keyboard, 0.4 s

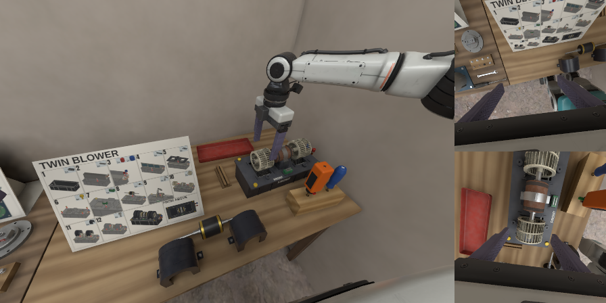R 135 355 422, 0 100 0, 37 0 -93, 100. L -375 173 87, 0 100 0, 97 0 25, 128. Base. Camera 561, 0 67 74, 100 0 0

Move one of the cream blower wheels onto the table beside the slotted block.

R> f15
